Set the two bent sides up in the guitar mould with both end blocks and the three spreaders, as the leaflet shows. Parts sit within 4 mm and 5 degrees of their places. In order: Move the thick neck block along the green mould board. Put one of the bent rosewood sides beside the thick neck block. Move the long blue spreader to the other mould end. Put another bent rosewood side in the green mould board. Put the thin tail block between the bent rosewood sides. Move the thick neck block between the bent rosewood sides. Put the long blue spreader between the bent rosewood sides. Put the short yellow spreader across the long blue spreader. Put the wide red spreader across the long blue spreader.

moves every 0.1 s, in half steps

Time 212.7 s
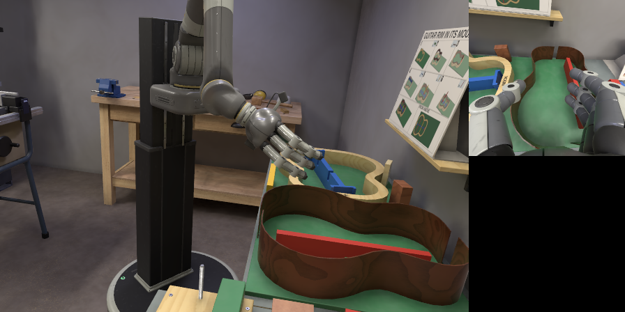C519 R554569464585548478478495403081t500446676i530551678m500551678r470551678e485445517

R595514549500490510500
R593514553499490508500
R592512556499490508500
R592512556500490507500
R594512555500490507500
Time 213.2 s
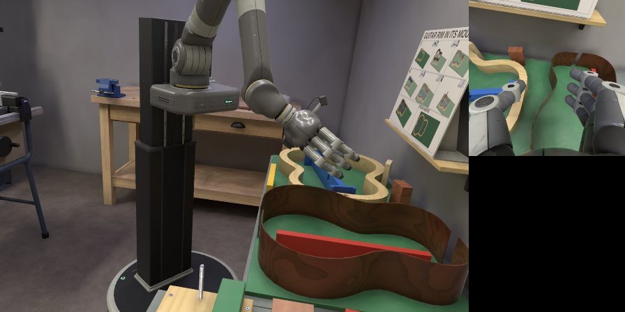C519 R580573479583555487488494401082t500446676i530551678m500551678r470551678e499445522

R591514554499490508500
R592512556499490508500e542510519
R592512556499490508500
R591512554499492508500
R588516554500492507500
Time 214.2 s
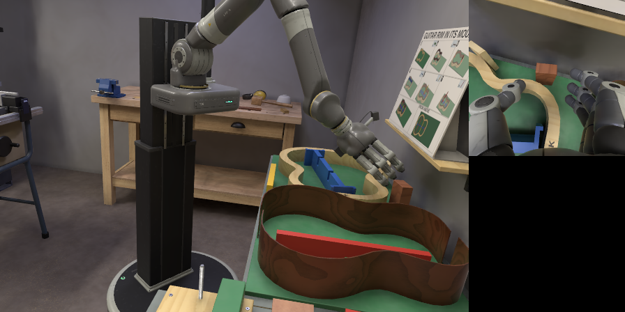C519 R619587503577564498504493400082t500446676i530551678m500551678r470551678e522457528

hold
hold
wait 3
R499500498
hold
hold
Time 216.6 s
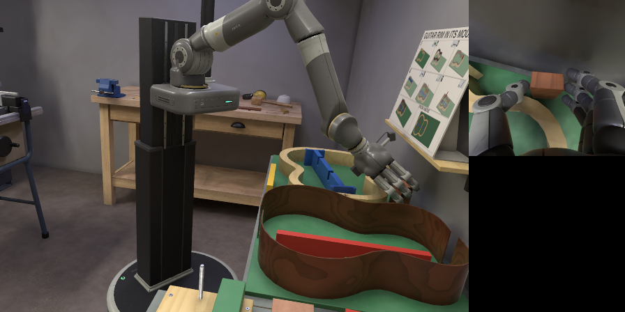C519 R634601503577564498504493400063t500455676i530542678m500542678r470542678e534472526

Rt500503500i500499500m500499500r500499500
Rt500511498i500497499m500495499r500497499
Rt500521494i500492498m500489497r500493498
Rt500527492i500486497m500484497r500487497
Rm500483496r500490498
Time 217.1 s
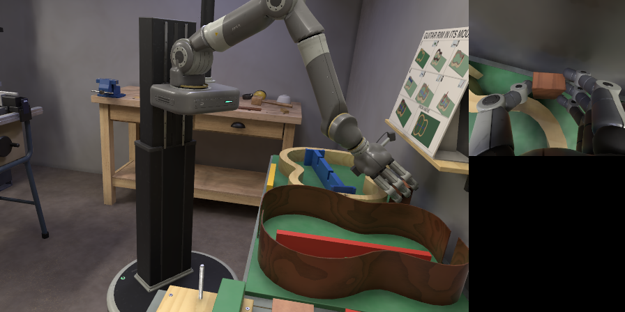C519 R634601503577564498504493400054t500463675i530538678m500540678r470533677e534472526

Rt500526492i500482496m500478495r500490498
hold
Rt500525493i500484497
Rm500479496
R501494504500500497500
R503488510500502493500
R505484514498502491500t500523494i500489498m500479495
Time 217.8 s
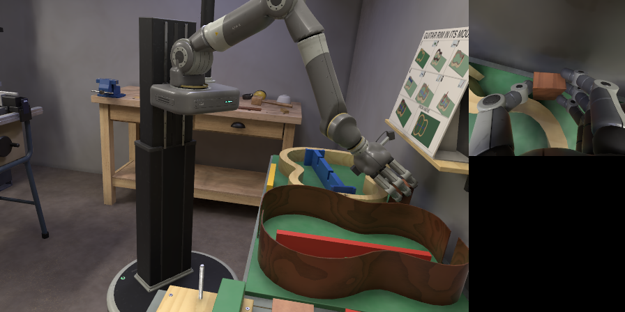C519 R635599504578562498503493400054t500464675i530533677m500541679r470532677e534472527

R505486514498502491500t500522494i500492499r500491498
R502490506t500521494m500480495r500492498
R498496501500500497500t500520495
Ri500493499
Rt500519495r500493498
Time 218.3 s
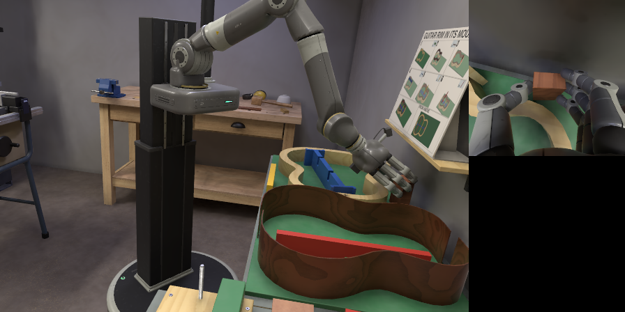C519 R635597506581558497502492400054t500463675i530533677m500541679r470532677e535471529

Rm500481495
hold
R500494507499500498500
R506482521498502494500
R506468541497502490500
R501454557498504487500
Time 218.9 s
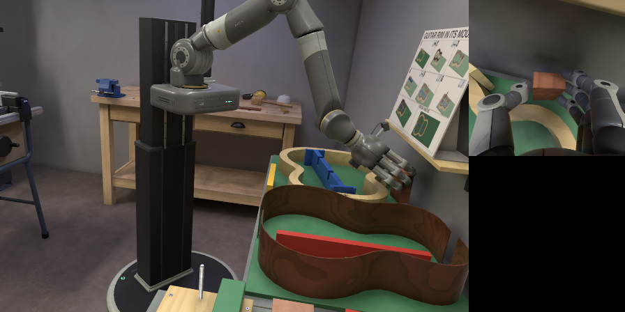C519 R636593510583555496501491400054t500463675i530533677m500541679r470532677e536468533

R491446572496504488500e495456554
R481444582496504491500
R472450589
R464458592497502500500
R460468593497500502500
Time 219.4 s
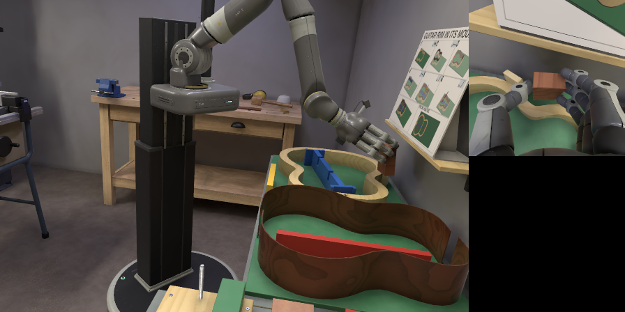C519 R630580533587549491497488401054t500463675i530533677m500541679r470532677e533455551

R458476594495500504500e480458563
R464488582496500505500e484470552
R475504559499500506500e495488536
R483516543499500506500e504498529
R485518536501500504500e511502547
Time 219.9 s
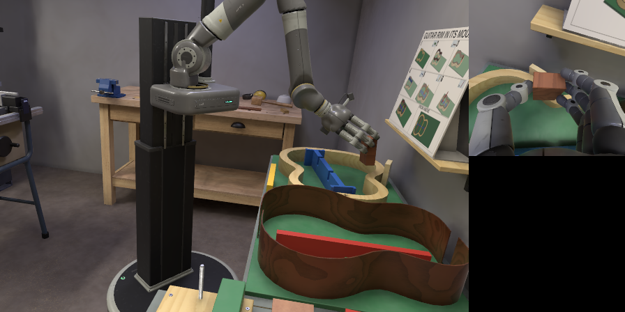C519 R621579553584553490497485401054t500463675i530533677m500541679r470532677e530448564

R485520536501500504500e515506574
R485542539502500506500e527524580
R486572538504500509500t500518495i500494499e544546572
R489580528504500509500e547554552
R494570519502500506500
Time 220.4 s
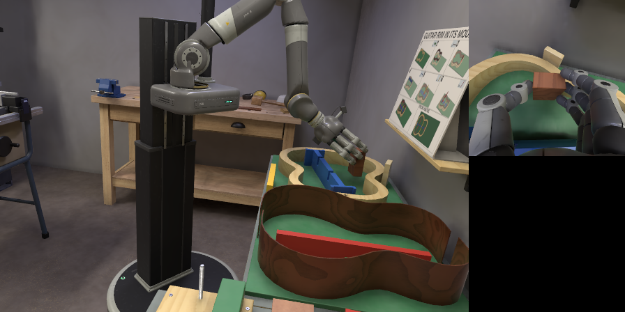C519 R617594562580559492499488401054t500463675i530533677m500541679r470532677e539457582

R496550511501500504500
R496530505
R498514501
hold
hold
Rt500516497i500495500m500483496r500494499
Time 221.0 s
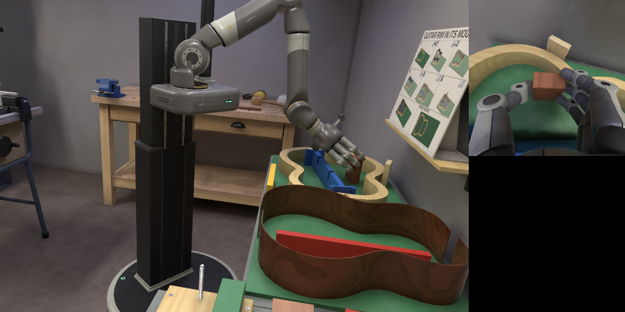C519 R617600563580560492499489401054t500463675i530533678m500541679r470532677e543463583

R499502498t500507499i500498500m500493499r500498500
R500500500t500499500i500501500m500501500r500501500
Rt500498500i500502500m500502500r500502500
R500500500t500497500i500503500m500503500r500504500
R500498500t500496500i500505500m500503500r500505500
R499492498t500489500i500514500m500509499r500515500
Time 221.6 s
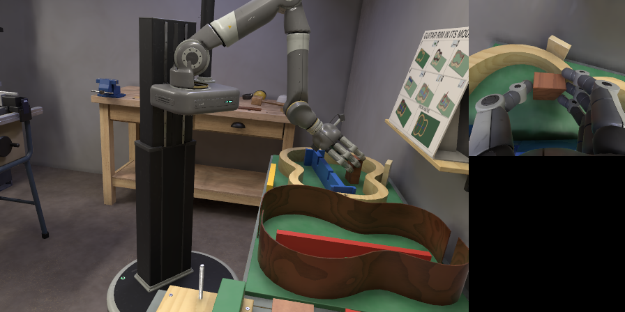C519 R617600563580560492499489401060t500460675i530536678m500544679r470535677e543463583

R499484498t500486500i500518500m500510499r500516501
R500472500i500513500m500506499
R500462500i500506500
R500460500r500503500e473468508
R500464500
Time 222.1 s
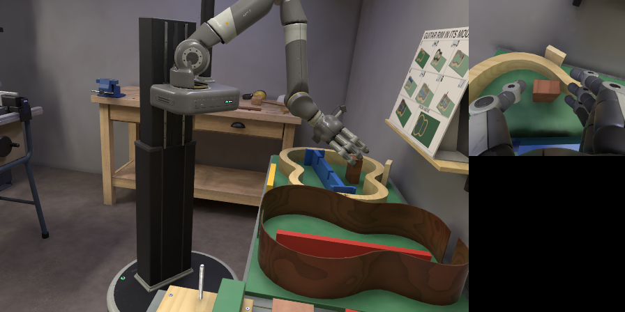C519 R617591563580560492499489401081t500447675i530551678m500552678r470551678e538456584

R500480500
R500494500
R500500500
hold
hold
hold
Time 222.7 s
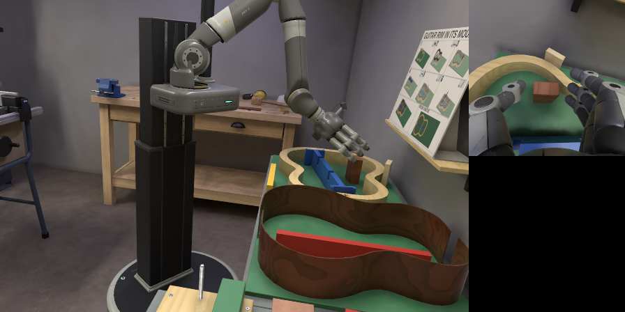C519 R617590563580560492499489401082t500447675i530551678m500552678r470551678e536454584

R498498481500500503500t500509500i500491500m500492500r500491500
R494494459500500507500t500513500i500488500m500488500r500488500
R489490433501500512500i500488500m500488500r500488500
R488488414499498516500t500512500i500488500m500488500r500488500
R487486402499496518500t500511500i500488500m500488500r500488500
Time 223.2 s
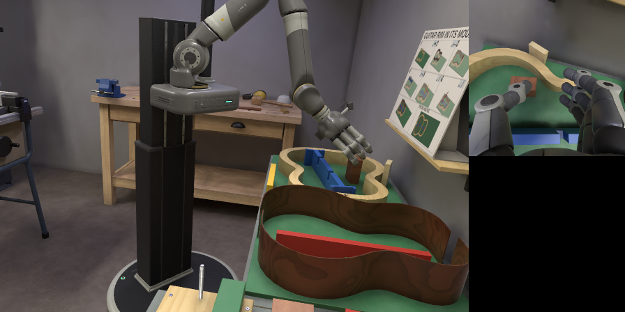C519 R614588547573568492501488401054t500460675i530537678m500538678r470537678e533450575

R486486395500498520500t500511500i500489500m500488500r500489500
R485486394500498520500t500503500i500499500m500498500r500499500
R487484397499498518500t500501500i500499500m500498500r500498500e465486421
R488488411499498516500t500503500i500498500m500498500r500498500e473492438
R490490427501498514500t500513496i500492498m500491498r500492498e476496445
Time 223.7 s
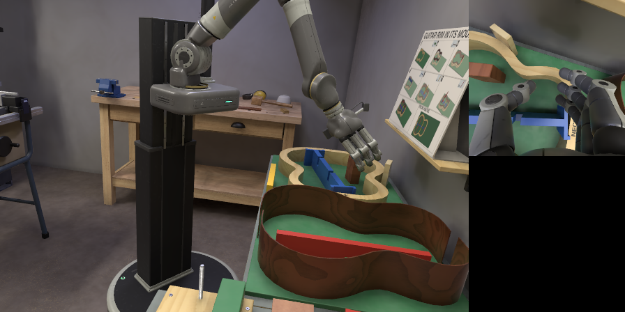C519 R611585522562578493504488401041t500466676i530531678m500531678r470530678e525446554

R492492436500498513500t500501500i500499500m500499500r500499500e471500439
R491492442500500510500t500509498i500496499m500495499r500495499e468502434
R491492449502500509500t500497502i500502501m500501501r500501501e473502448
R495494456500498507500t500505500i500497500m500497500r500497500
R495496461499498508500t500497502i500501501m500502501r500502501
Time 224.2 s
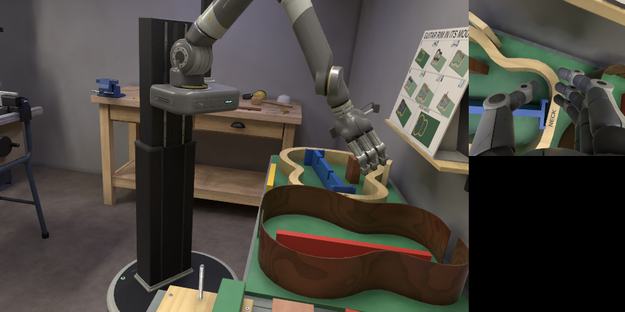C519 R609583506554584493506488401029t500474675i530526677m500526678r470526678e519447541

R494496462499500508500
R493494450500500510500m500502500
R489490423500498513500
R487492402499498516500
R485502394499500516500t500499500
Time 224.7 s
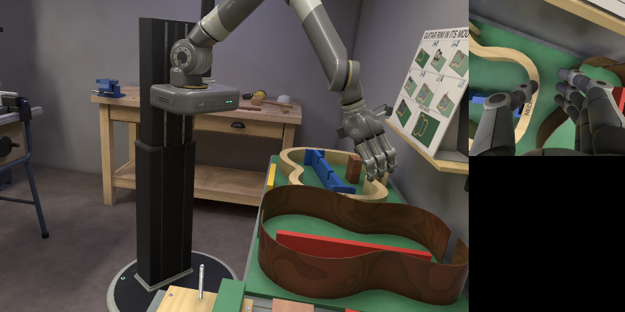C519 R606581486544589494509489401033t500471676i530527678m500527678r470527678e526451544

R486514398498500511500
R486522408499500506500
R487524422
R492520446
R494512469
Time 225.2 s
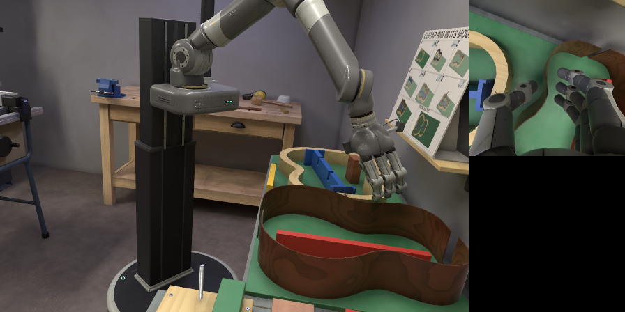C519 R603587465541591494509489401034t500470676i530527678m500528678r470527678e530462533

R499504488
hold
R500500500
hold
R500506500t500506500i500495500m500495500r500495500
R498518501
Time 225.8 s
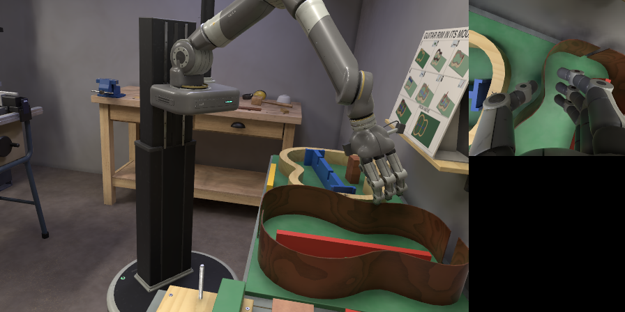C519 R603588464541591493509489401032t500471676i530527678m500527678r470527678e530463532

R498534501i500495500r500495500
R500546500t500504500i500496500m500496500r500496500
R501546502t500504498i500498499m500498499r500498499
R500538500t500502500i500498500m500499500r500498500
R500526500t500503499m500499500
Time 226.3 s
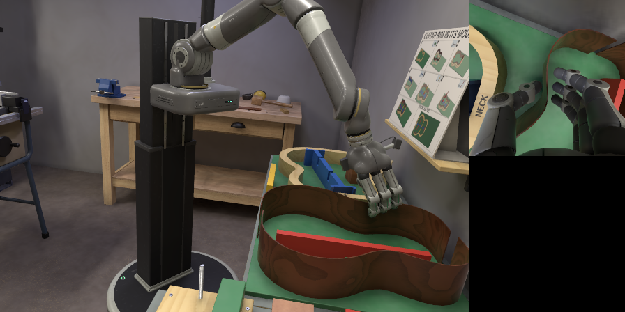C519 R603598465541591493509489401020t500478675i530521678m500521677r470521678e532468528

R500514500t500506498i500497499m500497499r500497499
Rt500499500i500499500m500499500r500499500
Rt500498501
hold
Rt500503501i500496501m500497501r500496501
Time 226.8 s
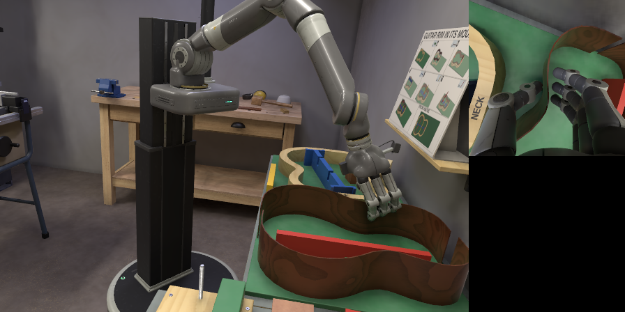C519 R603600465541591493509489401018t500478676i530520678m500520678r470520678e532469527

Ri500496500r500495500
Rt500505500i500495500m500496500r500495500
Rt500505500i500494500m500495500r500494500
Rt500505500m500495500r500495500
Rt500505500i500495500m500495500r500495500
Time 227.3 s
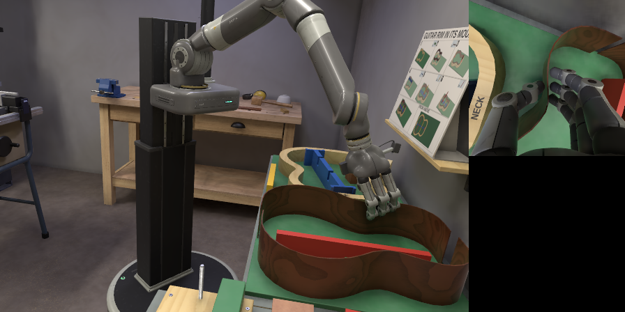C519 R603600465541591493509489401007t500484676i530513678m500515678r470513678e532469527

Rt500505500i500494500m500495500r500494500
Rt500505500i500495500m500495500
Rt500499500m500495500r500499500
Rt500508496i500496497m500497498r500495497
Rt500518491i500491495m500493496r500490495
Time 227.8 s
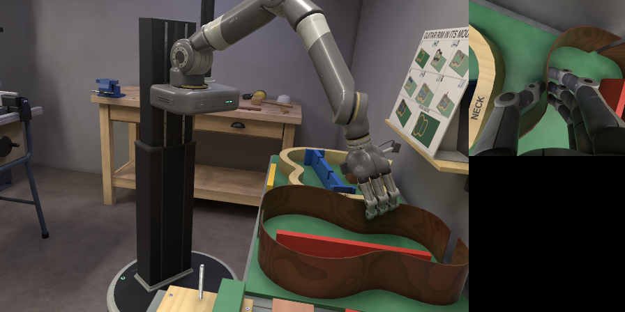C519 R603600465541591493509489401000t500487676i530509678m500509678r470509678e532469527

Rt500527485i500487493m500489494r500486493
Ri500487494m500488495
Ri500486494r500486494
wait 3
R500486500
R500472500
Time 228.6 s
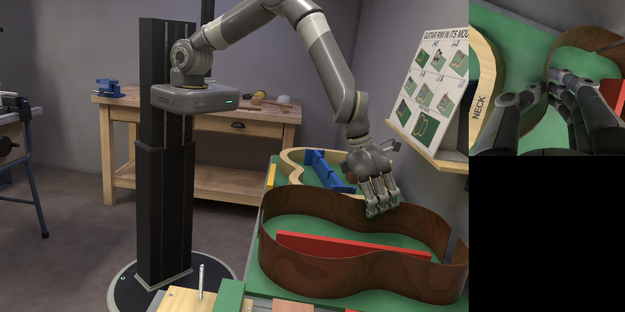C519 R603598465541591493509489401000t500489675i530508677m500509677r470509678e532469527

R498454501
R498444501
R500436500
R500436500
R498446501
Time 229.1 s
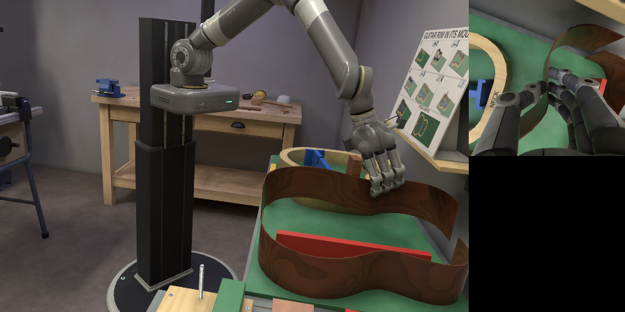C519 R603584465541591493509488401000t500489675i530508677m500509677r470509678e529461533

R498460501
R499478498
hold
hold
hold
Ri500487495m500489495r500485493
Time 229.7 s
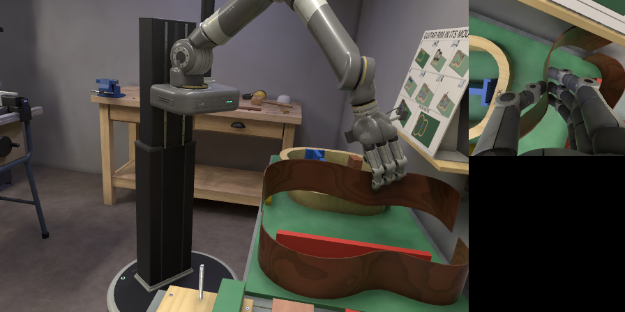C519 R603579465541591493509489401000t500489675i530508677m500509677r470509678e528458534

R501486502501500504500
R507462502502504506500
R515456514502512503500
R524472532503524500500
R528490544503534500500
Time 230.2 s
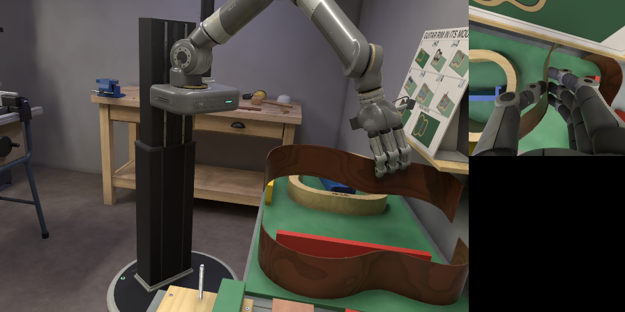C519 R606572468539592491500491400000t500489675i530508678m500509677r470509678e529456541

R531498547500538500500
R527498545500538500500
R523496543500536497500
R520498543500536497500
R520498543502538499500e532514579
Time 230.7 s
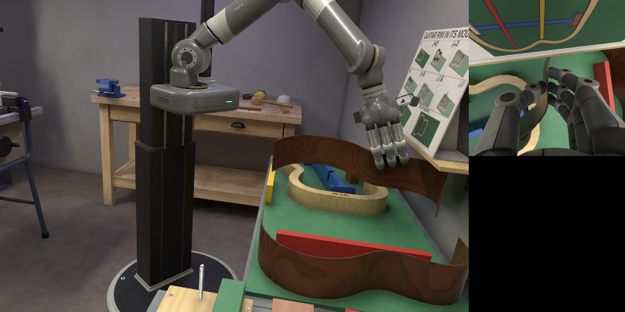C519 R613571480536591479465492407000t500489675i530508678m500509677r470509678e536455559

R517498542502538499500e531520582
R514498542502538499500
R507500540500538500500
R506498541500538500500
R505500544502538499500
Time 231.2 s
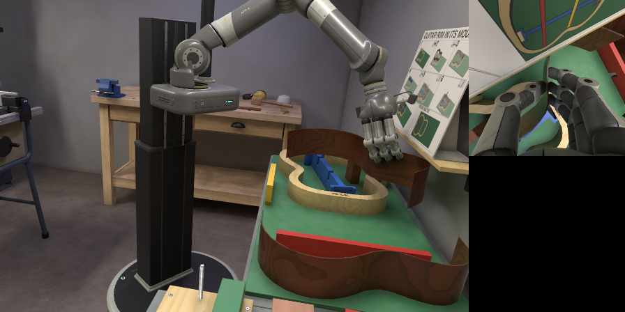C519 R616571492527591467431495428000t500489675i530508678m500509677r470509678e542461581

R503498543500536497500
R497498542502536499500
R495498544502538499500
R494500545502538499500
R491500547502538499500
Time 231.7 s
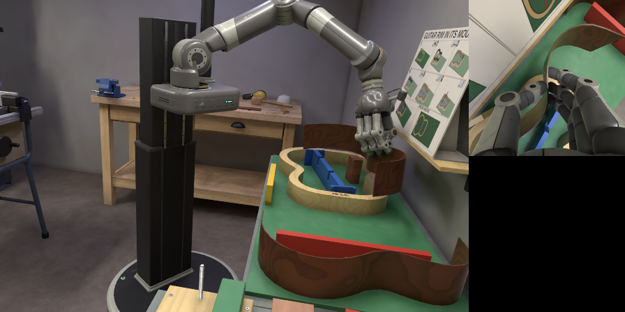C519 R615570504516591461410497457000t500489675i530508678m500509677r470509678e545470600

R488500547502538499500
R486500548502536499500
R489506556502534499500
R499514568500532497500
R513522573499524498500
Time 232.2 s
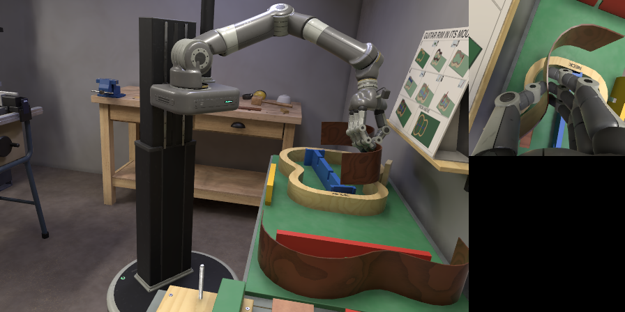C519 R612572518506590458401500486000t500489675i530508678m500509677r470509678e544481617

R523530568500512500500
R527530552500504500500
R523522538
R512514523i500488494r500484492
R506506511
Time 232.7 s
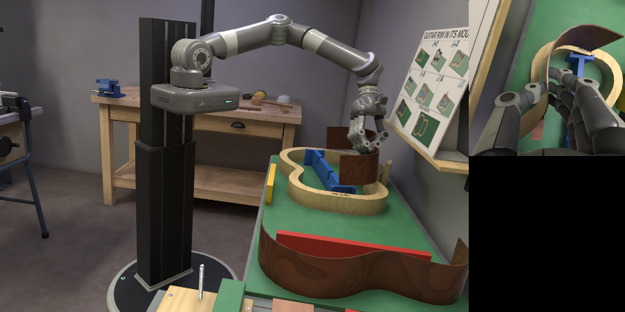C519 R618579532504590456400500492000t500489675i530508677m500509677r470509678e543490624

R501500502502500499500
hold
hold
R500498500502500499500
hold
R498502497
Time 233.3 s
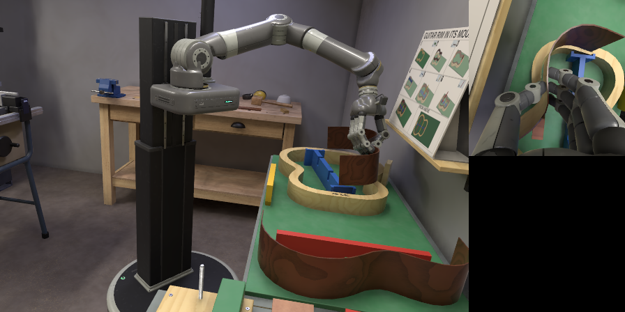C519 R618579532504590457400501492000t500489675i530508677m500509677r470508678e543489624

R496510495
R499516496
R500516497
R500514503
R499510506
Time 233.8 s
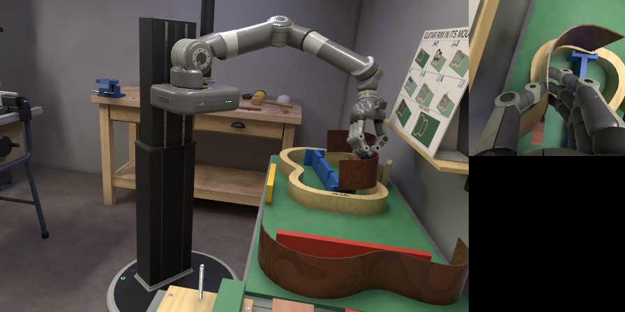C519 R618582531504590457400501492000t500489675i530508677m500509677r470508678e544491623

R499506506502500499500
R500508503
R499512498504500499500
R500516497
R502514496504500499500
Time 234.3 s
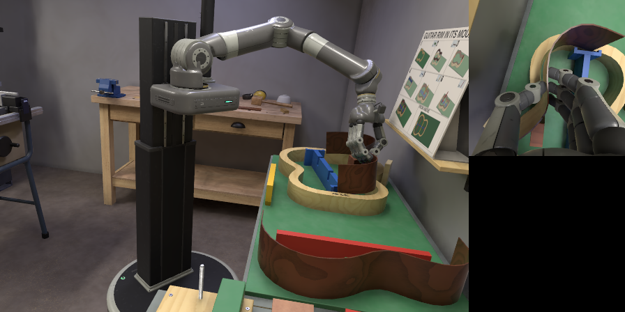C519 R618585532505591458400502492000t500489675i530508677m500509677r470509678e545492623

R500512497
R502506499
R500502500
hold
hold
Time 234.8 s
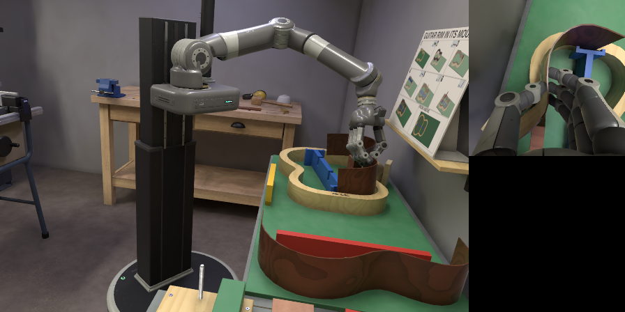C519 R619588531505591459400502492000t500489675i530508677m500508677r470508678e546493622

R500510500
R500520500
R500528500
R502530499
R504528499
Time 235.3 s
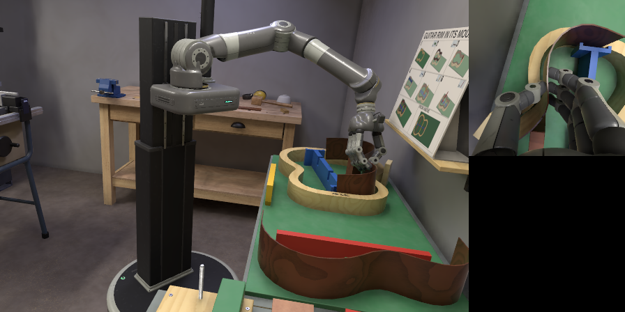C519 R619594531505591459400502492000t500489675i530508677m500508677r470508678e547496621

R506522498501498502500
R509520498
R512520496502500499500
R515518496
R515514496
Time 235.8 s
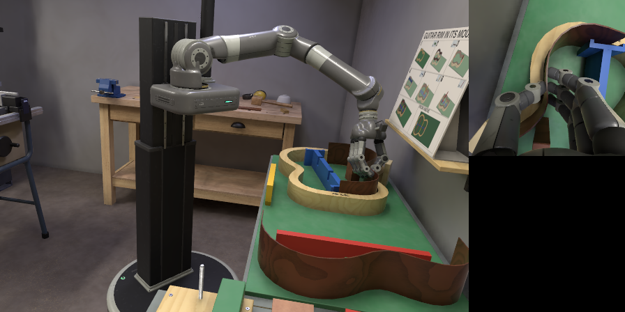C519 R622599530504591460400501491000t500489675i530507677m500508677r470509678e549500619

R509508498500500497500
Ri500489496m500490496r500482492
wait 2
R502502499t500513494i500495498m500495498r500490496
Rt500501500i500500499m500499500r500499500
Rt500498500i500502500m500501500r500501500
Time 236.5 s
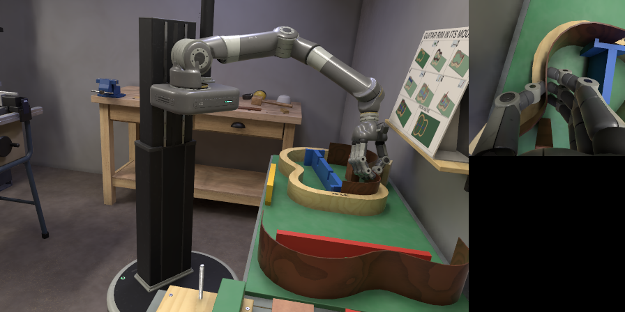C519 R623600530505592460400502491000t500488675i530508678m500509677r470510678e550501618

Rt500497500i500503500m500503500r500503500
Rt500496500i500503500m500504500r500503500
Rt500492500i500510500m500508500r500508500
Rt500485500i500517500m500516500r500514499
Rr500514499
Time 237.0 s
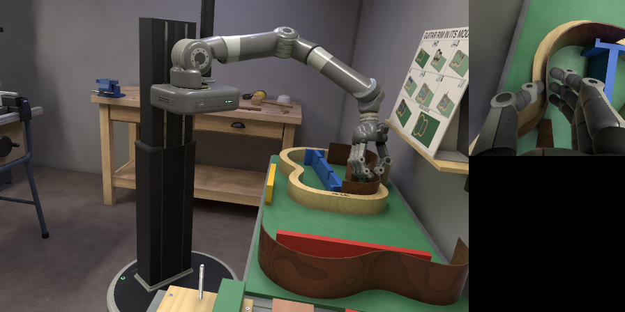C519 R623601530506592460400502491014t500480676i530517678m500518678r470519678e550501618

Rr500509500
Rt500495500
Rt500496500i500504500m500503500r500503500
R499486498500500497500r500502500
R497468500498500494500
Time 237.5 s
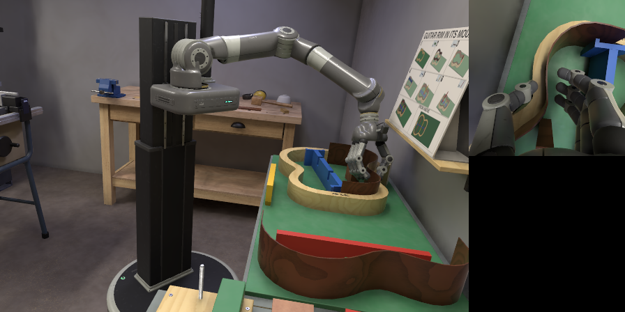C519 R623600530506592460400503491035t500470676i530528678m500529678r470529678e549500618

R496446501497500490500
R491430502498500487500e474454525
R469432508498502491500e465450534
R442446516e459450539
R430462533500504507500
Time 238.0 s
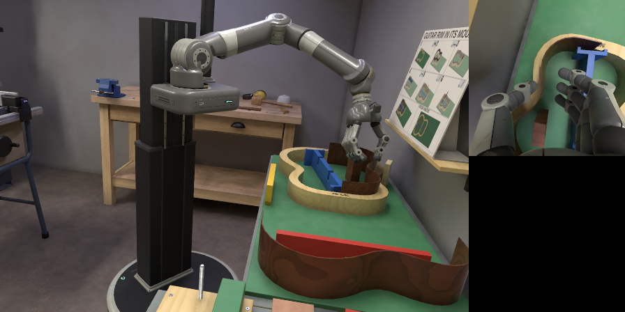C519 R616584532514590459401511492037t500469676i530529678m500529678r470529678e541487626

R428474547501506514500
R434492562500508520500
R439508569501510524500
R444522562500508520500
R451530547500506513500
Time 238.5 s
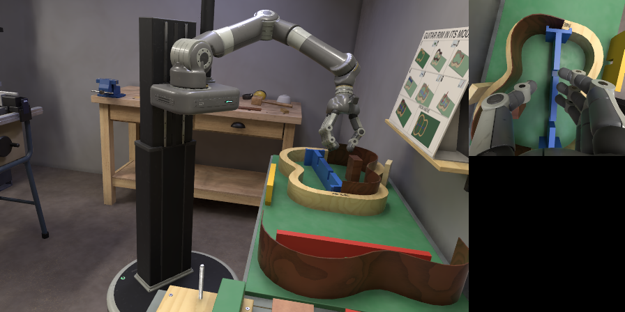C519 R598582548497591459400496498037t500469676i530530678m500529678r470529678e531486638

R462528533
R474520519
R487512510501500502500
hold
hold
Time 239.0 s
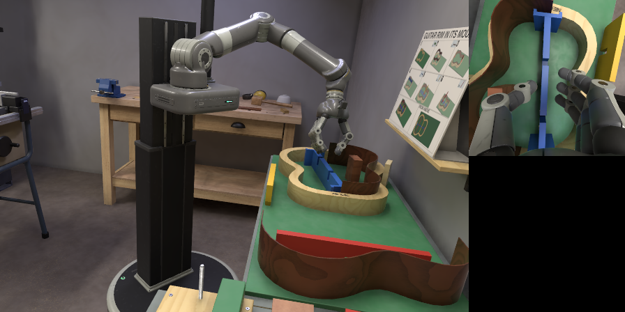C519 R592587553494591459400493499037t500469676i530530678m500529678r470529678e527488642

hold
R500516500t500505500i500496500m500496500r500496500
R500532500
R500544500i500496500m500496500r500496500
R501548502t500502500i500499500m500499500r500499500
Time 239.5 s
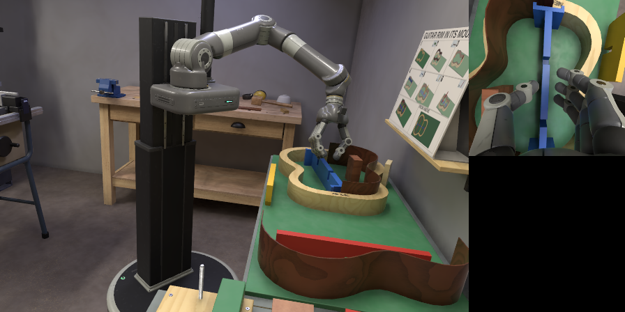C519 R592593553494591459400493499030t500473676i530526678m500526678r470526678e529491642

R500550500t500507498i500497499m500497499r500497499
R500550500t500501500i500499500m500500501r500499500
R500544500t500506499i500497500m500497500r500497500
R500532500t500498501i500500501m500500501r500500501
R497516500
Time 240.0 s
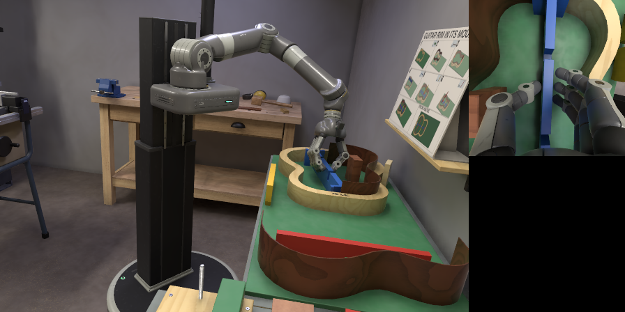C519 R592606553494591459400493499023t500477675i530524678m500524678r470523678e532499642

R500504500
hold
hold
Rt500504500i500496500m500495500r500496500
Ri500495500r500495500
Rt500505500i500495500m500494500r500495500
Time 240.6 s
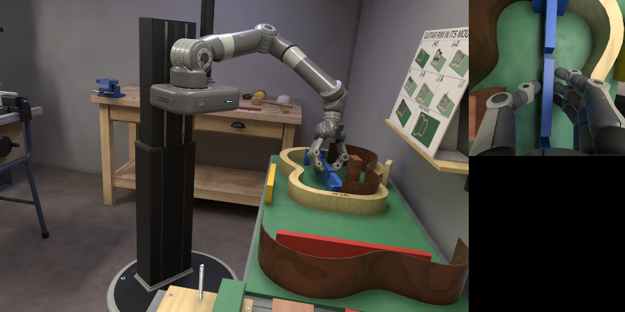C519 R592606553494591459400493499021t500477676i530522678m500521678r470521678e532499642

Rt500505500i500495500m500494500r500495500
Rt500504500i500495500m500494500r500495500
Rt500505500i500499500m500499500r500495500
R500500500t500504499i500497499m500496499r500498499
Rt500514494i500492497m500491497r500493497
Rt500523489i500486495m500486494r500488495
Rt500524488i500486495m500485494r500487495
